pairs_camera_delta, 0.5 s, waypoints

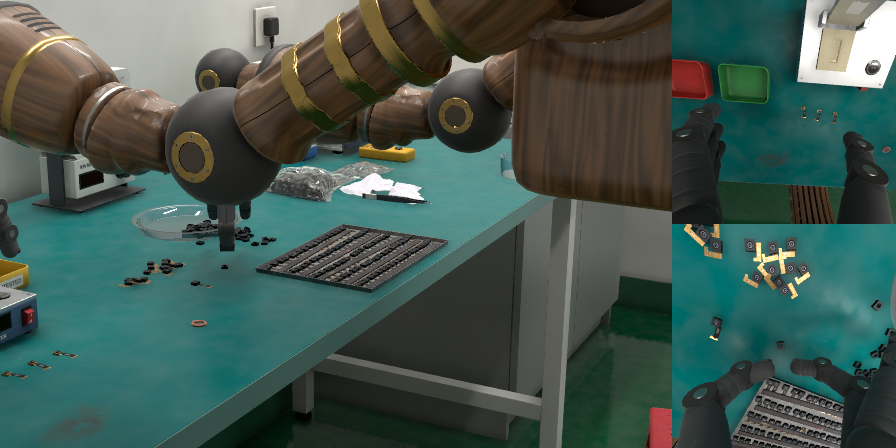R -149 29 1542, -1 94 33, -7 -33 94, 14, tips 0 -18 129, 23 103 129, 0 14 130, -23 103 129. L -385 39 1131, 0 96 27, 48 -24 84, 126, tips 0 76 145, 23 -74 147, 0 -74 147, -23 -74 147. Camera 485, 0 -96 -28

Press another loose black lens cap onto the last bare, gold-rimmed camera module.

R: position x=-6 y=+10 z=+1 rotation rx=+0.0 ry=-0.1 rz=+0.2 grip=-2 thumb thumb_x=+0 thumb_y=+2 thumb_z=-1 index index_x=+0 index_y=+1 index_z=-1 middle middle_x=+0 middle_y=+1 middle_z=+0 ring ring_x=+0 ring_y=+1 ring_z=-1 | L: position x=+0 y=+0 z=+0
